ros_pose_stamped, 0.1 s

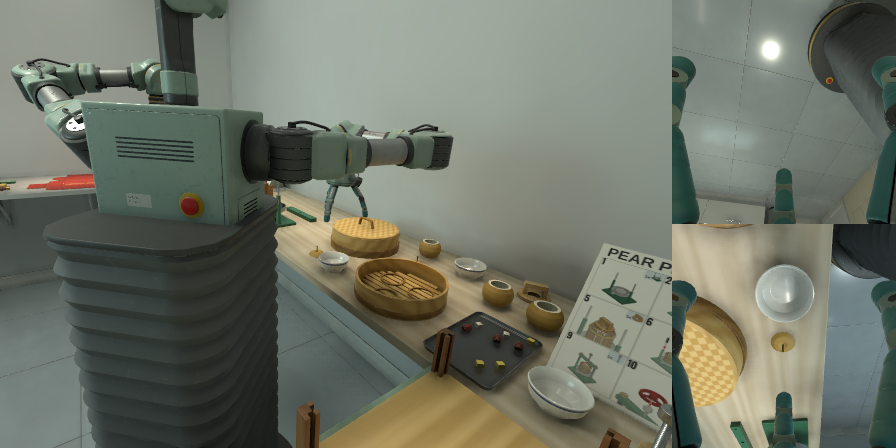R 403 -274 209, 0 0 -100, -17 99 0, 142, tips 0 -82 147, 70 41 147, -70 41 147. L 376 299 351, 0 0 -100, 0 -100 0, 142, tips 0 82 147, 71 -41 147, -71 -41 147. Base. Camera -593 -398 490, 94 13 -30, 15 -99 5
right_pose: {position: {x: 0.4030, y: -0.2739, z: 0.2093}, orientation: {x: 0.085, y: -0.996, z: 0.000, w: 0.001}}
right_gripper: {position: 0.1421}
right_thumb: {thumb_x: 0.0000, thumb_y: -0.0815, thumb_z: 0.1467}
right_index: {index_x: 0.0705, index_y: 0.0407, index_z: 0.1468}
right_middle: {middle_x: -0.0705, middle_y: 0.0407, middle_z: 0.1468}
left_pose: {position: {x: 0.3759, y: 0.2993, z: 0.3506}, orientation: {x: -1.000, y: 0.000, z: 0.001, w: 0.000}}
left_gripper: {position: 0.1421}
left_thumb: {thumb_x: 0.0000, thumb_y: 0.0820, thumb_z: 0.1466}
left_index: {index_x: 0.0711, index_y: -0.0410, index_z: 0.1465}
left_middle: {middle_x: -0.0711, middle_y: -0.0411, middle_z: 0.1465}
base: {forward: 0.0000, left: 0.0000, turn_left: 0.000}

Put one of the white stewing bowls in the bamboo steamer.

right_pose: {position: {x: 0.4059, y: -0.2711, z: 0.1884}, orientation: {x: 0.085, y: -0.996, z: 0.000, w: 0.002}}
right_gripper: {position: 0.1239}
right_thumb: {thumb_x: 0.0000, thumb_y: -0.0694, thumb_z: 0.1468}
right_index: {index_x: 0.0599, index_y: 0.0344, index_z: 0.1469}
right_middle: {middle_x: -0.0599, middle_y: 0.0344, middle_z: 0.1469}
left_pose: {position: {x: 0.3760, y: 0.2993, z: 0.3506}, orientation: {x: -1.000, y: 0.000, z: 0.001, w: 0.000}}
base: {forward: -0.0001, left: 0.0002, turn_left: 0.000}
